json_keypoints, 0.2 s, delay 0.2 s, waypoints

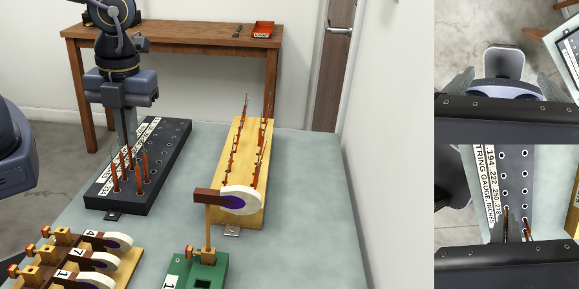R 269 -396 94, 0 0 -100, 65 -76 0, 5. L 377 -5 286, 0 0 -100, 0 -100 0, 110. Camera 23 -953 417, 54 68 -50, 78 -63 0
{"right": {"points": [268.7, -396.5, 213.9, 260.4, -386.4, 94.0, 276.9, -405.4, 93.9]}, "left": {"points": [377.8, -4.9, 405.7, 377.5, -69.8, 285.6, 377.5, 60.2, 285.8]}}

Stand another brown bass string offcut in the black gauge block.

{"right": {"points": [269.3, -396.2, 207.1, 262.1, -388.4, 87.1, 275.6, -403.8, 87.0]}, "left": {"points": [377.5, -4.7, 405.8, 378.0, -69.7, 285.8, 376.4, 60.3, 285.8]}}
